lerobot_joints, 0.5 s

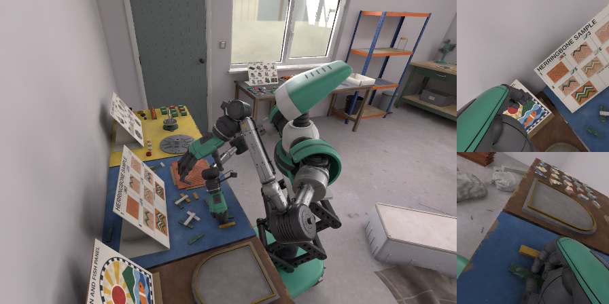R joints 60 7 -70 83 79 -72 -32, 365 158 1, -20 -4 -98, -18 98 0, 3, tips 18 33 106, 18 59 108, 7 44 67, -10 40 60, -21 40 54. L joints 93 64 -35 112 74 -115 44, 445 318 404, 0 0 -100, -98 -19 0, 96, tips 15 12 123, 21 -106 124, 4 -106 125, -13 -107 122, -28 -104 102. Torso joints 225. Base. Camera 383 881 837, -2 -84 -55, -100 1 3
{"right_j1.pos": 60.2, "right_j2.pos": 6.8, "right_j3.pos": -70.4, "right_j4.pos": 83.4, "right_j5.pos": 79.5, "right_j6.pos": -71.6, "right_j7.pos": -32.2, "right_grip.pos": 3, "right_thumb_x.pos": 17.7, "right_thumb_y.pos": 33.0, "right_thumb_z.pos": 106.4, "right_index_x.pos": 18.2, "right_index_y.pos": 58.7, "right_index_z.pos": 107.9, "right_middle_x.pos": 6.6, "right_middle_y.pos": 43.7, "right_middle_z.pos": 67.1, "right_ring_x.pos": -9.6, "right_ring_y.pos": 39.9, "right_ring_z.pos": 59.5, "right_little_x.pos": -21.1, "right_little_y.pos": 39.9, "right_little_z.pos": 53.7, "left_j1.pos": 93.1, "left_j2.pos": 64.5, "left_j3.pos": -34.9, "left_j4.pos": 112.1, "left_j5.pos": 74.1, "left_j6.pos": -114.8, "left_j7.pos": 44.1, "left_grip.pos": 100, "left_thumb_x.pos": 15.1, "left_thumb_y.pos": 12.0, "left_thumb_z.pos": 123.1, "left_index_x.pos": 21.1, "left_index_y.pos": -105.7, "left_index_z.pos": 124.2, "left_middle_x.pos": 4.0, "left_middle_y.pos": -106.2, "left_middle_z.pos": 125.3, "left_ring_x.pos": -12.5, "left_ring_y.pos": -106.9, "left_ring_z.pos": 121.5, "left_little_x.pos": -28.1, "left_little_y.pos": -104.4, "left_little_z.pos": 102.2, "t1.pos": 225.1, "forward.pos": 0.0, "left.pos": 0.0, "turn_left.pos": 0.0}

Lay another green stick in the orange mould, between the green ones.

{"right_j1.pos": 60.7, "right_j2.pos": 7.1, "right_j3.pos": -69.9, "right_j4.pos": 84.3, "right_j5.pos": 79.8, "right_j6.pos": -72.3, "right_j7.pos": -31.6, "right_grip.pos": 0, "right_thumb_x.pos": 18.3, "right_thumb_y.pos": 38.2, "right_thumb_z.pos": 104.3, "right_index_x.pos": 19.2, "right_index_y.pos": 53.0, "right_index_z.pos": 105.1, "right_middle_x.pos": 6.6, "right_middle_y.pos": 44.7, "right_middle_z.pos": 62.6, "right_ring_x.pos": -10.6, "right_ring_y.pos": 41.6, "right_ring_z.pos": 56.8, "right_little_x.pos": -21.1, "right_little_y.pos": 40.9, "right_little_z.pos": 51.7, "left_j1.pos": 93.2, "left_j2.pos": 64.5, "left_j3.pos": -34.9, "left_j4.pos": 112.1, "left_j5.pos": 74.1, "left_j6.pos": -114.8, "left_j7.pos": 44.2, "left_grip.pos": 100, "left_thumb_x.pos": 15.1, "left_thumb_y.pos": 12.0, "left_thumb_z.pos": 123.1, "left_index_x.pos": 21.1, "left_index_y.pos": -105.7, "left_index_z.pos": 124.2, "left_middle_x.pos": 4.0, "left_middle_y.pos": -106.2, "left_middle_z.pos": 125.3, "left_ring_x.pos": -12.5, "left_ring_y.pos": -106.9, "left_ring_z.pos": 121.5, "left_little_x.pos": -28.1, "left_little_y.pos": -104.4, "left_little_z.pos": 102.2, "t1.pos": 225.1, "forward.pos": 0.0, "left.pos": -0.1, "turn_left.pos": 0.0}
